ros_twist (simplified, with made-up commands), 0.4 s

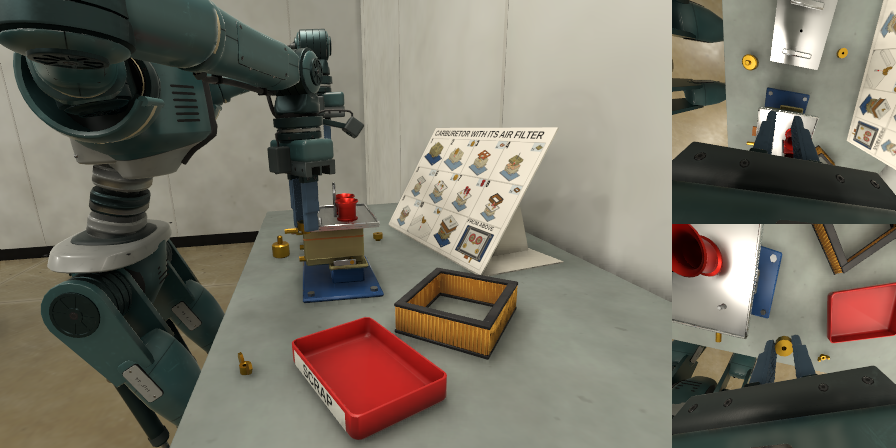R 334 -251 154, 0 1 -100, 47 -88 -1, 22. L 370 -1 232, 0 0 -100, 100 -5 0, 22. Base. Camera 342 -826 295, 6 97 -25, 100 -8 -5

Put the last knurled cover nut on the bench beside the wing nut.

right_twist: {linear: {x: -0.053, y: -0.197, z: -0.098}, angular: {x: 0.00, y: 0.01, z: -1.28}}
right_gripper: {position: 0.015}
left_twist: {linear: {x: 0.034, y: -0.227, z: -0.006}, angular: {x: 0.00, y: 0.00, z: 0.11}}
left_gripper: {position: 0.022}
cmd_vel: {linear: {x: 0.000, y: 0.000}, angular: {z: 0.000}}
